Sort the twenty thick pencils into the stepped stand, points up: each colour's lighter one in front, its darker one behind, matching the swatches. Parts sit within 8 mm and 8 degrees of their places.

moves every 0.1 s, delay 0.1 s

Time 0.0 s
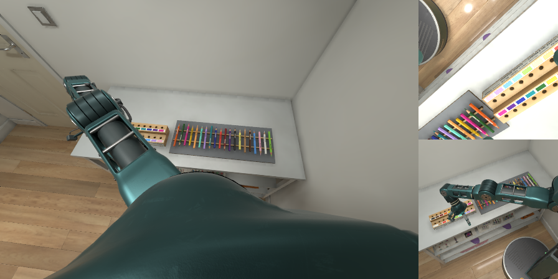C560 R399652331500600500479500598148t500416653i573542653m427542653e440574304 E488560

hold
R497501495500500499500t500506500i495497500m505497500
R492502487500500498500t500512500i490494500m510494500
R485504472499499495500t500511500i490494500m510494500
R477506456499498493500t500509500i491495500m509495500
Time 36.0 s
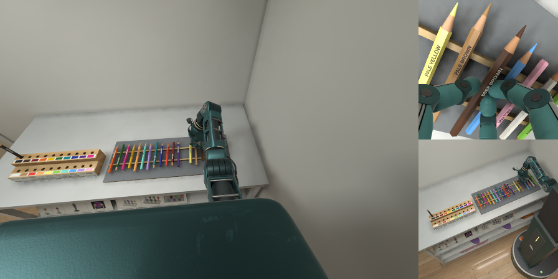C552 R491667368510599505599490511008t500481653i508504653m492504653e508616300 E585552

R444486507519482519500
R438488506522480521500
R437488504524481522500
R438486500526482522500
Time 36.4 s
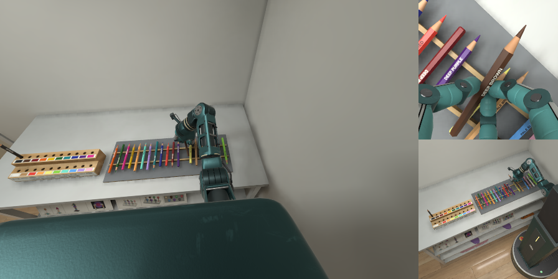C552 R466660371477592533592510537008t500481653i508504653m492504653e504623294 E585552

R438485496527484522500
R437484493528486522500
R438483489528488521500
R439480485529491520500
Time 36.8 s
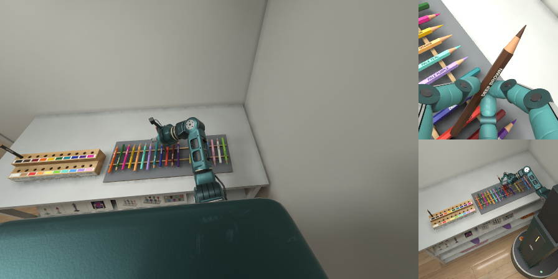C552 R440653370445565553578517560008t500481653i508504653m492504653e501630287 E585552

R441479483529493519500
R445479481527495517500
R451480480524497515500
R465484484518498510500
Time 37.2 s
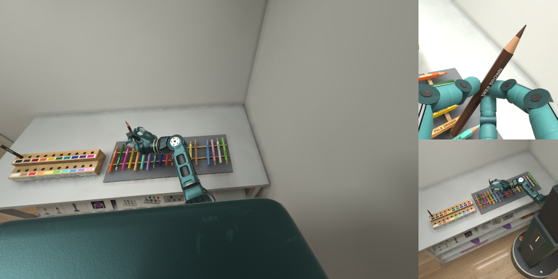C552 R414642363426521564567508574008t500481653i508504653m492504653e494635278 E585552

R479489490512499506500
R490494495506500503500
hold
R500500499
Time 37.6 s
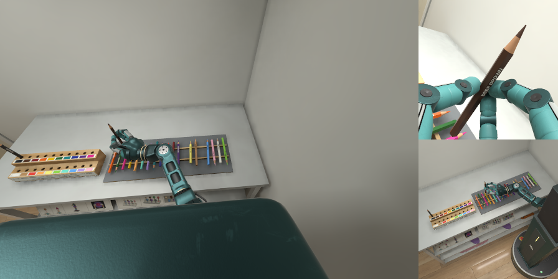C552 R403637358424500566566500576008t500481653i508504653m492504653e489635276 E585552

hold
hold
B495500500
B487500500
B478500500
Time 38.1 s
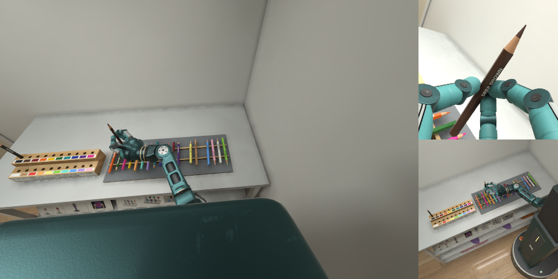C552 R403637358424500565565500576008t500481653i508504653m492504653e489635276 E585552

B469500500
B460500500
B452500500
B446500500
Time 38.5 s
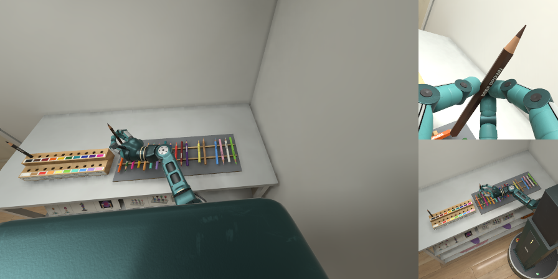C552 R403637358424500565565500576008t500481653i508504653m492504653e489635276 E585552

B442500500
B437500500
B434500501
B432500501
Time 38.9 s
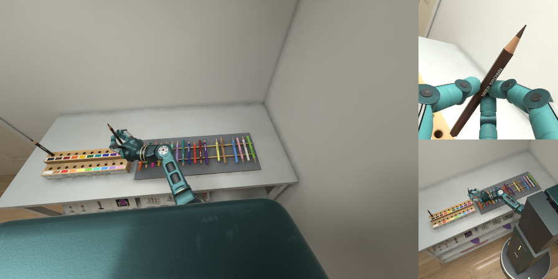C552 R403637358424500565565500576008t500481653i508504653m492504653e485635275 E585552

B432500500
B433500500
B435500500
B438500500
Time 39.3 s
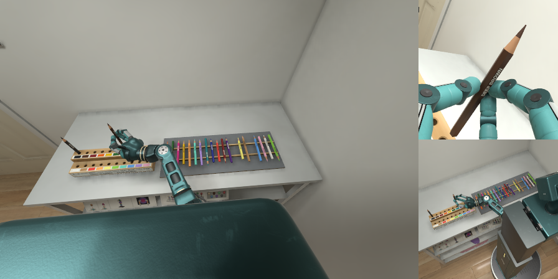C552 R403637358424500565565500576008t500481653i508504653m492504653e486635275 E585552

B443500500
B449500500
B456500500
B463500500
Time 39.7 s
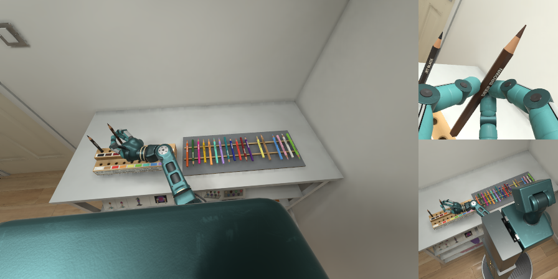C552 R403637358424500565565500576008t500481653i508504653m492504653e488635276 E585552

B472500500
B481500500
B490500500
hold
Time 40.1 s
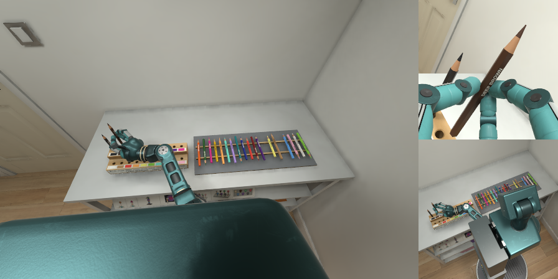C552 R403637358424500565565500576008t500481653i508504653m492504653e490635276 E585552

hold
hold
hold
hold
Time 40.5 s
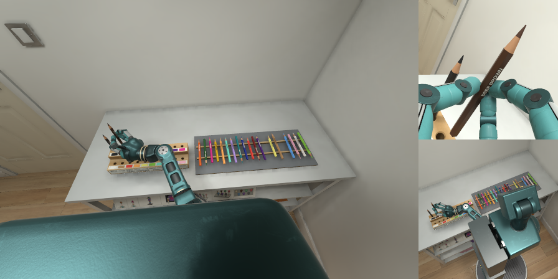C552 R403637358424500565565500576008t500481653i508504653m492504653e489635276 E585552

hold
hold
R495502499
R490505499
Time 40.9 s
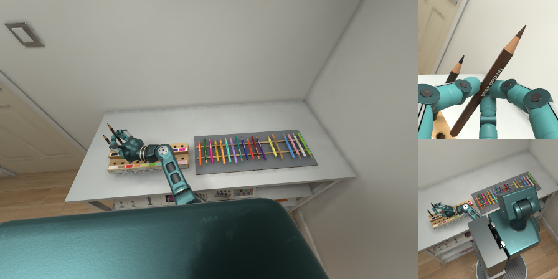C552 R403637358424500565565500576008t500481653i508504653m492504653e489635276 E585552

R490507499
R493507500
R497504500
hold
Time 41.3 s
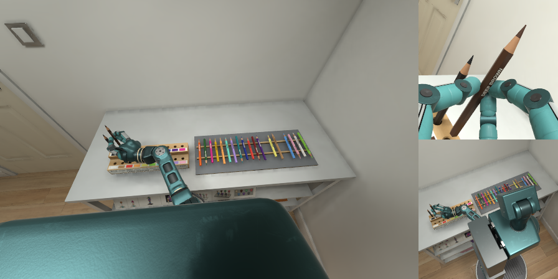C552 R399640358424500565565500576008t500481653i508504653m492504653e487634277 E585552

hold
R499507500499500499500
R498513501
R499512501499500499500
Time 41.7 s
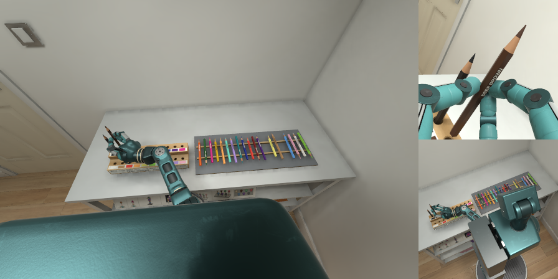C552 R399642358424501565565500576008t500481653i508504653m492504653e487633277 E585552

R500509500
R500509500
R500510500
R500513500
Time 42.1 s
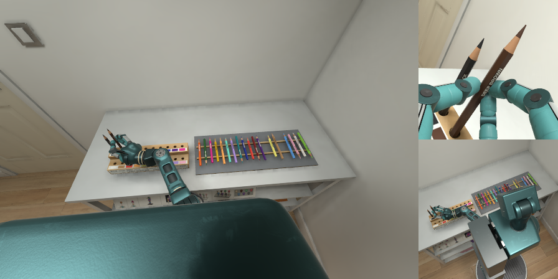C552 R398646358424502565565500576008t500481653i508504653m492504653e486632278 E585552

R500514500
R500512500
R501510500
R501506499
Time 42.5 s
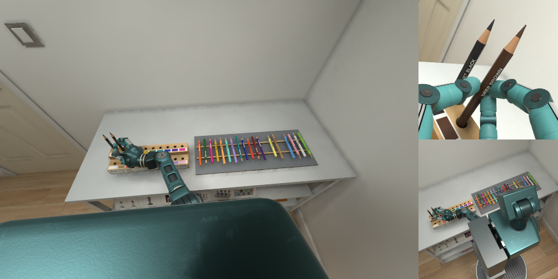C552 R398652358424502565565500576008t500481653i508504653m492504653e485631280 E585552

R500502500
hold
hold
Rt500491500i499500500m501500500
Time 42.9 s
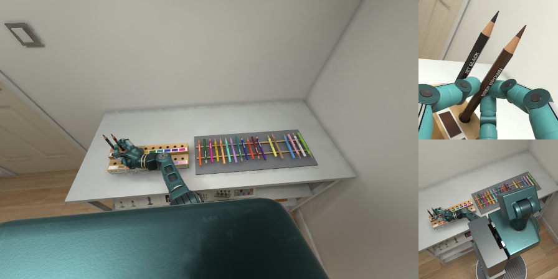C552 R399653358424502565565500576008t500481653i508504653m492504653e485630280 E585552

Rt500484499m501499499
Rt500486498i498499499
Rt500493499i499499499
Rt500504501i499500500
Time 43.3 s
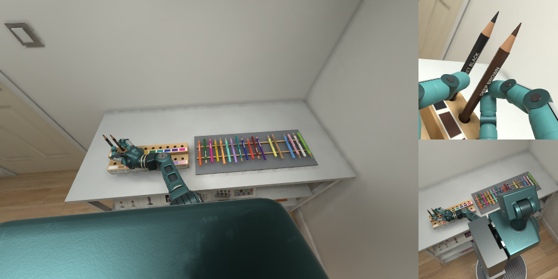C552 R399653358424502565565500576017t500467651i507504652m493504652e485630280 E585552

Rt500507501m501500500
hold
Rt500503500
Rt500502500
hold
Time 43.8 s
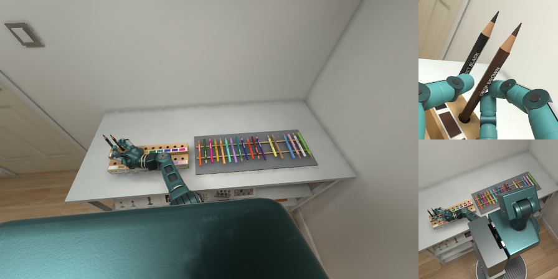C552 R399653358424502565565500576012t500475652i508504653m492504653e485630280 E585552

hold
R504499497
R508499494
R514498490
R521495489502499499500
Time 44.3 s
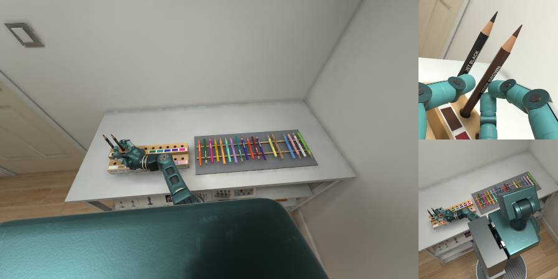C552 R402653356424503565565500576012t500475652i508504653m493504653e489635276 E585552

R534489500512495494500
R545484514522490488500
R554487524526488483500
R560493528527487480500
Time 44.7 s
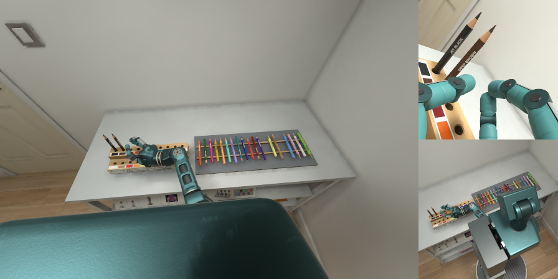C552 R420647360417499556554469579012t500475652i508504653m493504653e498636279 E585552

R564498527525486478500
R566500525523486476500
R567502521520487476500
R567504517518487477500
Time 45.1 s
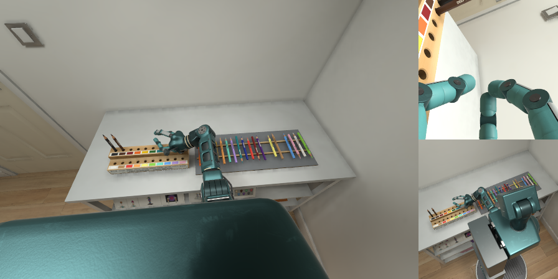C552 R445647369409509541525433570012t500475652i508504653m493504653e507628290 E585552

R568504513517487477500
R569504510515487476500
R568505506513486475500
R567506503511486475500
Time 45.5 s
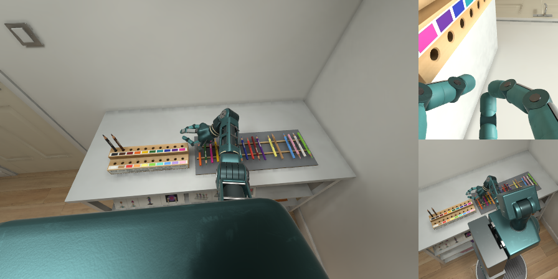C552 R475650374410533529486416552012t500475652i508504653m493504653e518617300 E585552

R568506500510486476500
R568506498509486476500
R567505496507486474500
R566505494505486474500
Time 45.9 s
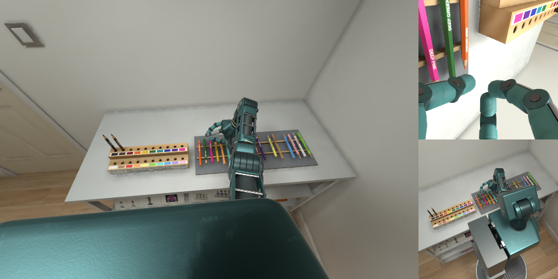C552 R509655373425564516442424530012t500475652i508504653m493504653e529608304 E585552

R566506493504485474500
R566506493503485473500
R566506492502485472500
R565506491500485472500
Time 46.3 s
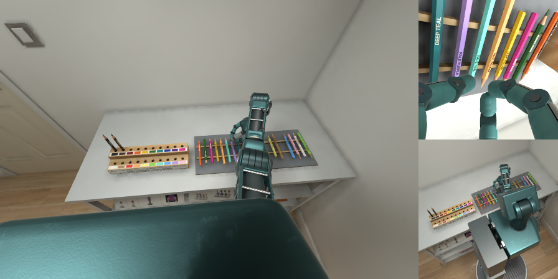C552 R539658370453588507413453511012t500475652i508504653m493504653e534606304 E585552

R561507491499485473500
R553509492498486476500
R533514494498490484500
R514517497499495492500
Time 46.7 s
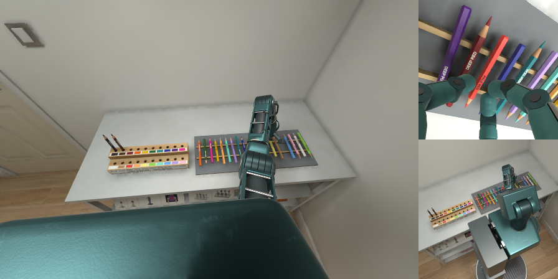C552 R562663366483599499402483494012t500475652i508504653m493504653e535608302 E585552

R504512498
hold
hold
hold
R498507503500499499500
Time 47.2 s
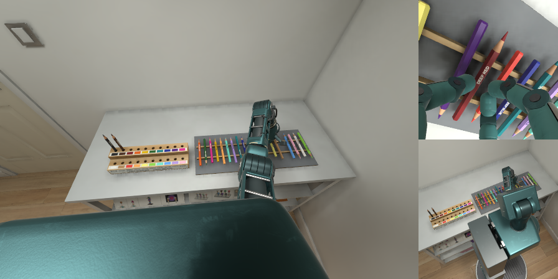C552 R563666366486599498401486492012t500475652i508504653m493504653e535609302 E585552

R497513505
R497514503
R498514501
R498512499
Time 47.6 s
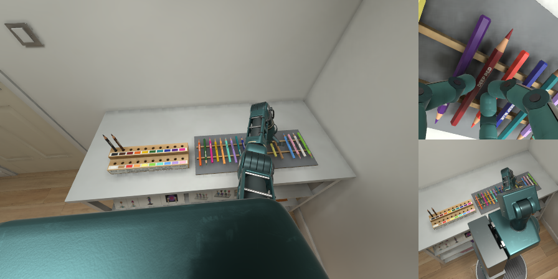C552 R562670367487599498401487491012t500475652i508504653m493504653e534607303 E585552

R498508499501500500500
R499505500
R500503500
R500501500
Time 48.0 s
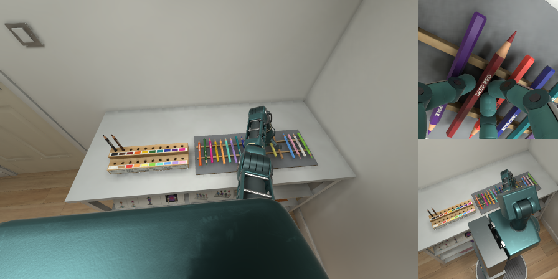C552 R561674367487599499401487491012t500475652i508504653m493504653e534608303 E585552

hold
hold
Rt500505500
hold
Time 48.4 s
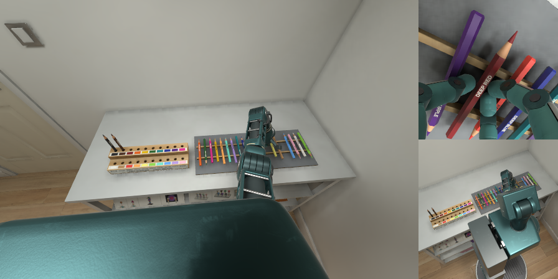C552 R561675367487599499401487491012t500475652i508504653m493504653e534608302 E585552

hold
Rt500504500
Rt500506499i499499498
Rt500508499
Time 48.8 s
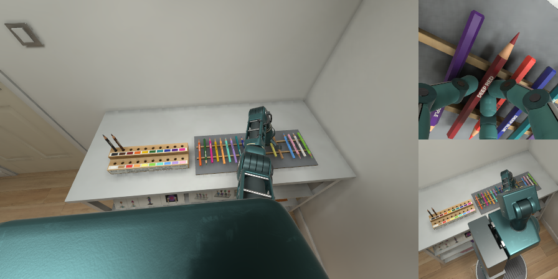C552 R561675367487599499401487491010t500478653i508504653m492504653e534608302 E585552

Rt500509498i498499497m501499499
Rt500509497i497498498m502499498
Rt500507496
Rt500506495i496498499m503498497
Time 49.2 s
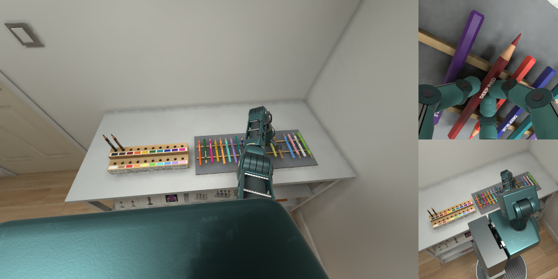C552 R561675367487599499401487491008t500482653i508505652m492505653e534608302 E585552

R500500500
hold
R500498500
R501491500
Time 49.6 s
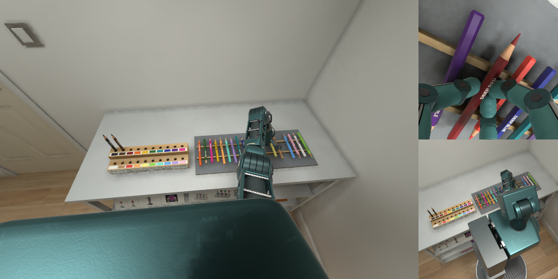C552 R561674367487599499401487491008t500481651i508504652m492504652e534608302 E585552

R500484500500500501500
R490478501501504506500
R476477502502509513500
R457482503502513521500
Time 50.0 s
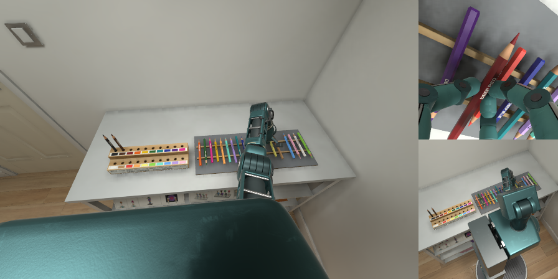C552 R558667367480598501402480496008t500481651i507504652m492504651e534608302 E585552

R441487503502517528500
R433490503501518532500
R432491503500518532500
R432492502498517532500
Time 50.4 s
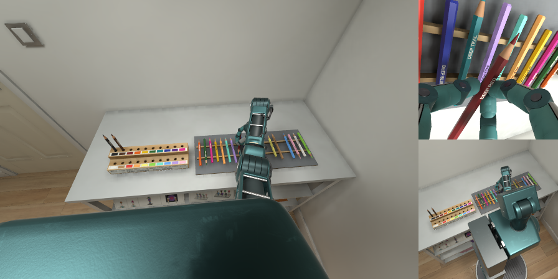C552 R535661369449585511416447515008t500481651i507504652m492504651e533611301 E585552

R432491501497517531500
R431490500496517531500
R431490498495516531500
R431489496493515530500
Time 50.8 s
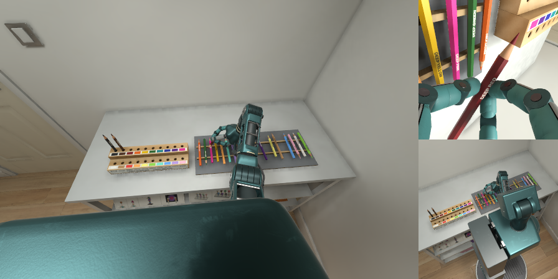C552 R500656370419551528460416537008t500481651i507504652m492504651e526622295 E585552

R431487495491515529500
R431486494489516529500
R431486491487515529500
R432485488486515529500
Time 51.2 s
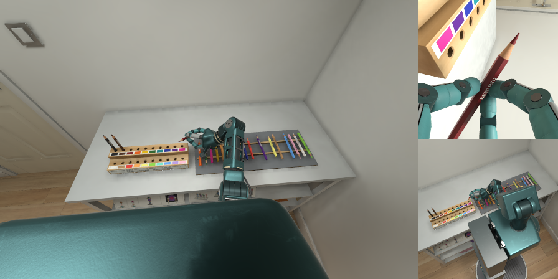C552 R470649368412519544508416553008t500481651i508504652m492504651e516632285 E585552

R432485487484515528500
R432485484481515528500
R433486481478515528500
R435489480476514527500
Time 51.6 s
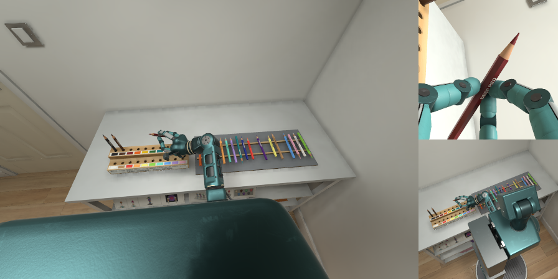C552 R444642363419499559547439564008t500481651i508504652m492504651e508639276 E585552

R439492480474513525500
R445497485475511521500
R452500493480508517500
R467502503488505510500
